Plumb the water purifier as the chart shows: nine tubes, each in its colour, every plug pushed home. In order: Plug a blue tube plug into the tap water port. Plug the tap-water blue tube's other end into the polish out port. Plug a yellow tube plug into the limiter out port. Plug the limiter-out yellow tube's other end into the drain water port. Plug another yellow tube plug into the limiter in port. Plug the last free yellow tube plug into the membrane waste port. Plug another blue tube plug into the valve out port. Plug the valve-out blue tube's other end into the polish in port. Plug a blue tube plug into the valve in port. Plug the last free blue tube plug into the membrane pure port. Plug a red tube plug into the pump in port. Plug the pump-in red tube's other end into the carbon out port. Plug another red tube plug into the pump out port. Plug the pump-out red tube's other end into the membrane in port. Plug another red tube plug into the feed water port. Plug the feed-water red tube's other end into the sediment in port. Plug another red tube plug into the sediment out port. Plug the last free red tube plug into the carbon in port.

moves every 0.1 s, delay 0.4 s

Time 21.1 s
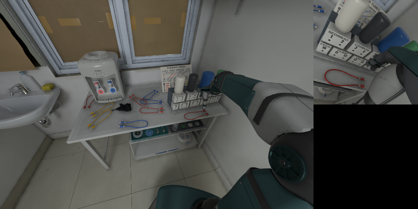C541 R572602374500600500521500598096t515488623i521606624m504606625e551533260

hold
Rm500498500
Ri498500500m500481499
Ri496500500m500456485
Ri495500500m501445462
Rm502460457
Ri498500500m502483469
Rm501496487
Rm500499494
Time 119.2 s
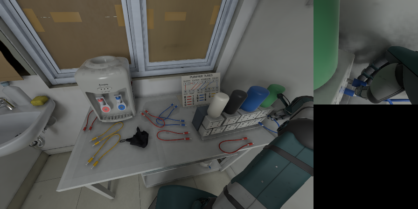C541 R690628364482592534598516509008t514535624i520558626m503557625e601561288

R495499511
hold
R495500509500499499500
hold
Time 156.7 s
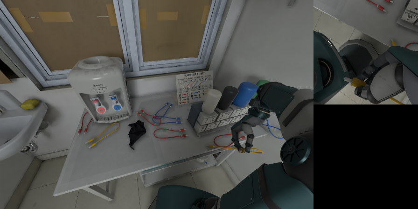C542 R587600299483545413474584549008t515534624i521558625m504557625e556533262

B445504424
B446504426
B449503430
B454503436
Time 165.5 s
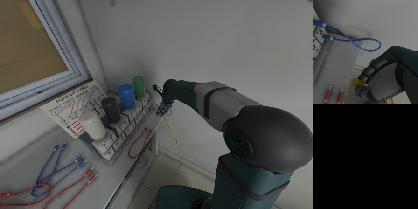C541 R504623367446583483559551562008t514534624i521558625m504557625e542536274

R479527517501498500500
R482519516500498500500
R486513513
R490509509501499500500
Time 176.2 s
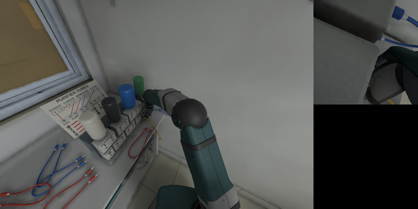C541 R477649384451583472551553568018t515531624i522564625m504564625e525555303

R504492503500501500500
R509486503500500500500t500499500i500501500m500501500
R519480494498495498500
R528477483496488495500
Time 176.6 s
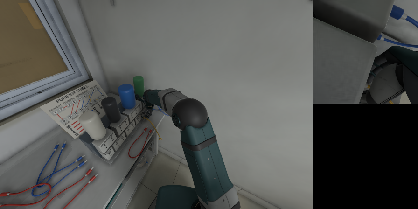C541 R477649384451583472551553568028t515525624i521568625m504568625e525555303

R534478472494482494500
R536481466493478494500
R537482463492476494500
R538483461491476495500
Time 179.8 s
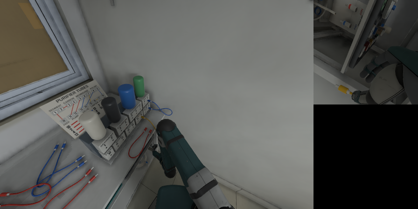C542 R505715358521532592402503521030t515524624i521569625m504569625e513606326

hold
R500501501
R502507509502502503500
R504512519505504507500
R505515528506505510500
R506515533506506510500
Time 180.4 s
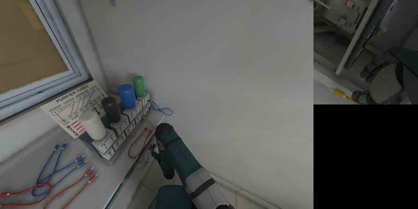C541 R503716359519526595402500520030t515524624i521569625m504569625e511613326

R507509530504505507500
R506501523502503503500
R504497517500502501500
R503497512500502501500
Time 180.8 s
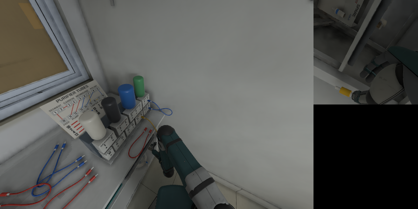C541 R505720366521522595403490524030t515524624i521569625m504569625e514621328

R502498506500501500500
R501499502
hold
hold
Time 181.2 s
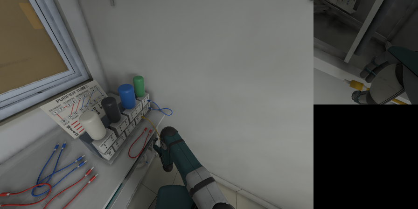C541 R507722377526520595406483529030t515524624i521569625m504569625e518625329

R500500500
R500501501t500505500i500495500m500496500
hold
Rt500505500i500495500m500496500
Rt500504500i500495500m500496500
Rt500504500i500495500m500496500
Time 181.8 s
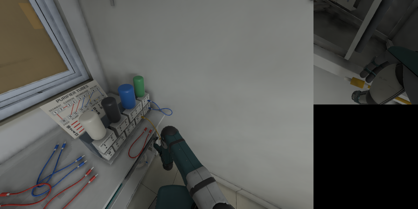C541 R508722379526520594406483530030t515524624i521569625m504569625e519624330

Rt500504500i500494500m500495500
Rt500504500i500494500m500495500
Rt499500500i500498500m500495500
Ri500500499m500495500
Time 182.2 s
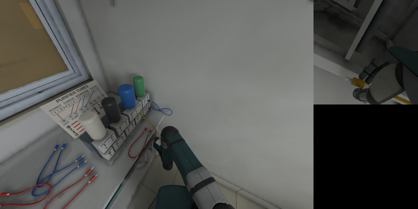C541 R508722379526520594406483530019t515530624i521563626m504564625e519624330

Rm500495500
Rm500498500
Rt501506498i500496499m500500499
Rt501507498
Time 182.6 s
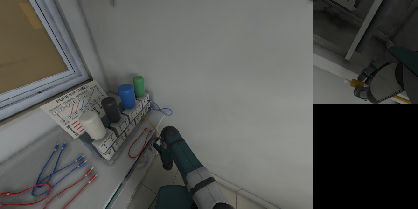C541 R508722379526520594406483530012t515532625i521559626m504558625e519624330

Rt500505499
hold
Ri500496499
Rt501505499m501498500
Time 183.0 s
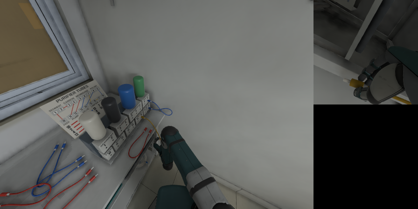C541 R508722379526520594406483530010t515532624i521559625m504556625e519624330

Ri500495499
Rt501506499
R501498499t501508498i499494498m500498499
R504492495498501501500t502512496i499492497m500497498
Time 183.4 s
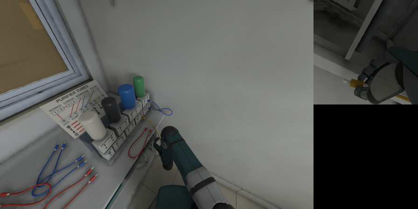C541 R508722379526520594406483530010t514533624i521558625m504557625e519624330

R507485489495501503500t502513496i499491497m500496498
R511476483492502504500t502514496i499490497
R514469480490503505500
R515462483487504506500t502516495i499489496m500495498
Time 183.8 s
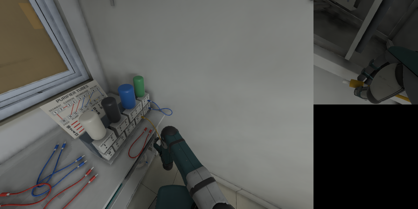C541 R508722379526520594406483530009t515533625i522558626m504556625e519624330

R515457487483506508500i499488496
R515450494480508511500t502517495
R513445499477510512500
R509443500476511513500
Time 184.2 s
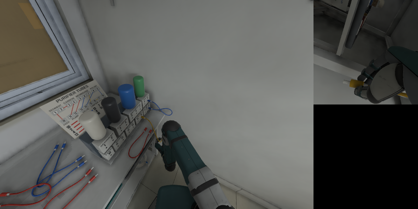C541 R512712372527531591408481534008t515534624i521558626m504556625e520610330

R504442498476511513500
R499442494477511512500
R496444489478511511500t502517494i499487495m500494498
R492445486479510510500
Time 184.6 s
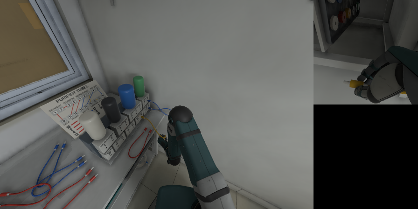C542 R518693368529560575415480549007t514534625i521557626m504555625e527576321

R489447484480510509500
R487448484480510508500
R486448484481511508500
R484448486481515509500
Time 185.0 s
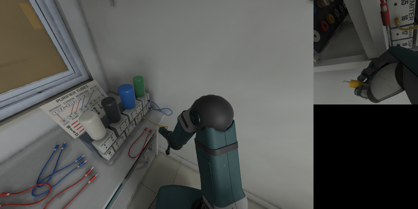C541 R518670364525585546428485568007t514534625i521557626m504555625e536545293

R482449489480519511500
R481454497481524512500
R480461504483528514500
R481472510486531514500
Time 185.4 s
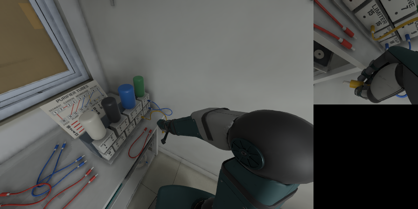C541 R513648356518597516440498580007t514534625i521557626m503555625e543534268

R483481515488533515500
R486491522490533514500
R490500527492533514500
R497513534494533513500
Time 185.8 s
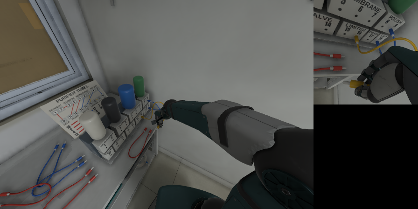C541 R504629352500599486470513594007t514534625i521557626m503555625e545533260

R502524539495531512500
R506531541496527510500
R507533539498523509500
R506531536499518507500
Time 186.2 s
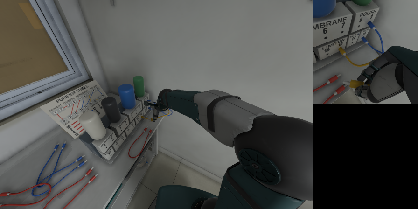C541 R497624361470593478513527595007t514534625i521557626m503555625e542534268

R502528532500514506500
R496524527500508504500
R492519521500503502500
R490514515
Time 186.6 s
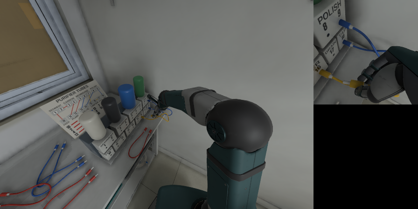C542 R497636378449586489545537581007t514534625i521557626m503555625e538540284

R492510510
R495505505
hold
hold
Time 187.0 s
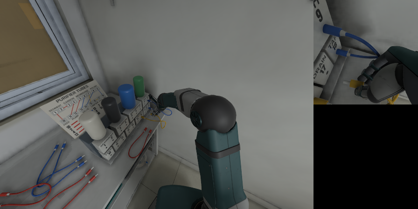C541 R495646390443582495554541574007t514534625i521557626m503555625e535547296

R500499500
hold
hold
R497500501502500501500
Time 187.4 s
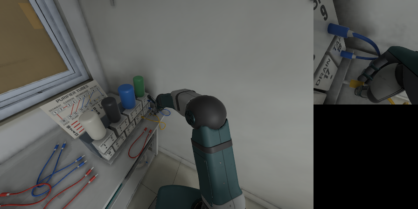C541 R493649392443582496553541574007t514534625i521557626m503555625e533549299

R494500502504500502500
R493500502505501503500
R493501502505501503500
R493501503505501503500
R494501503505501503500
R495500502
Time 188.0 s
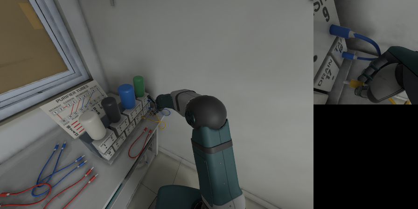C541 R492649393442581498553540575007t514534625i521557626m503555625e533549299

R495500502
R495500502500499500500
R495500503
hold
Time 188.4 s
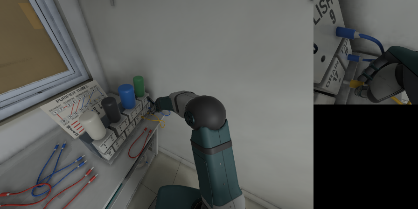C541 R489649394438578505553536577007t514534625i521557626m503555625e532549298

hold
hold
hold
R498500500500499499500t503525490i499482493m501492496
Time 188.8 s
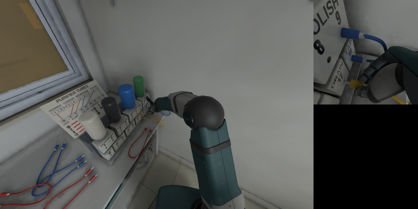C541 R487649395437578506552536577007t514534625i521557626m503555625e532550299

R497499500t504527489i499481492m501491496
R494499501500498499500t504527489
R491500502i500480492
R490500503t504528489
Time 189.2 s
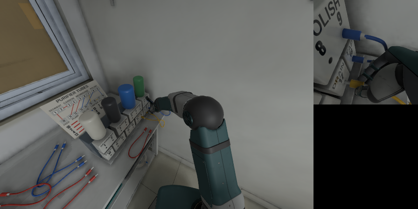C541 R487649395437578506552536577007t514534625i520557626m503555625e531550299

R491501503500499500500
R491500504500498500500
R491500505
R490500504
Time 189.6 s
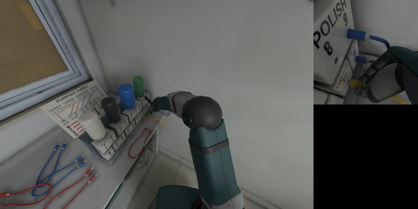C541 R485649396437578505551536578006t514535625i517558626m503554625e531550299

hold
hold
hold
R495500501
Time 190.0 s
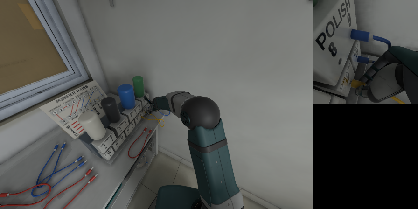C541 R483649396437578505551536578007t513535624i516558626m503555626e530551300

R495500501
hold
hold
R499501500500500500500
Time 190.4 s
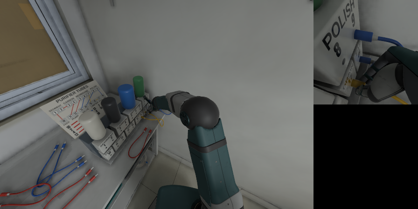C541 R483649397438578504550536579006t513536624i516559626m503555626e529551300

R503501498
R503501498500501500500
Ri503478491m502489495
hold
R502501499
hold
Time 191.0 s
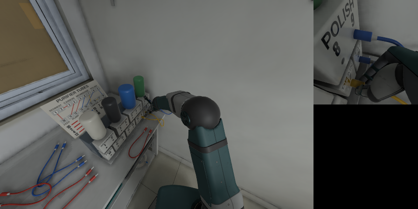C542 R484649397438578505550536579006t514536625i516559626m503555626e530551300

Rt502520492i503485494m500496496
Rt501504497i503498497m500507499
R501500499t500493499i502509499m500510500
Rt500490500i501510499m500511500
Rt499490500i502510500m500508500
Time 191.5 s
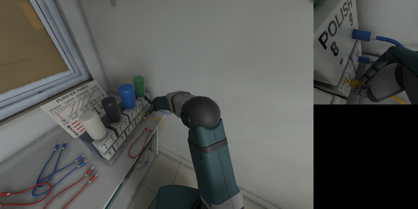C541 R484649397438578505551536578007t515535625i517558626m505554626e531551300

R500500499t500495501i501504501
Rt500499500
R500499499t500501500i500499500m500502500
R502493501
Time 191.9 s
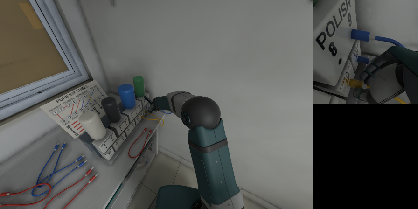C541 R484649396438578505551536578023t515528624i520566625m504565625e530551300

R504486500m499502500
R507476494m499501500
R511469486499500499500m500499500
R518464479499501499500
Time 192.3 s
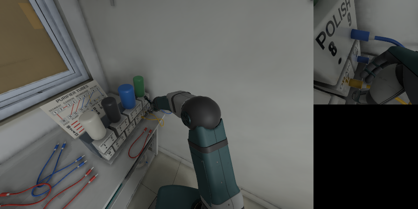C541 R484648396438578505551536578028t515525624i521568625m504568625e531551300

R523465477499503500500
R524472483500504501500
R522480490501504501500
R513490496
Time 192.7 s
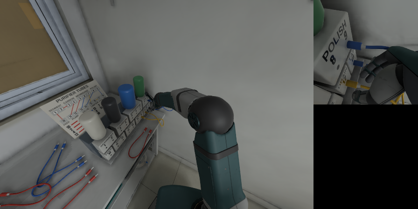C541 R488638392439579504552536578028t515525624i521568625m504568625e533546294

R504497499500501500500
hold
hold
R501499500
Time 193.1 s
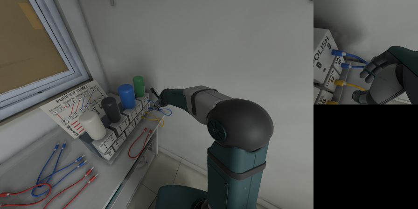C541 R498627386438578509555536575028t515525624i521568625m504568625e539539282

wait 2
Rt500496501i500505501m500496498
Rt500485502i498518502m500484486
Rt500472501i496526501m501477469
Rt501470498i495530497m502482459
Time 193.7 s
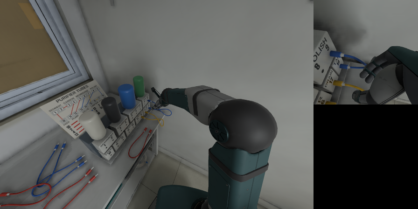C541 R498627386438578509556536575028t515525624i521568625m504568625e540539281

Rt500477497m502493467
Rm501498484
Rm500499494
Rm500500497
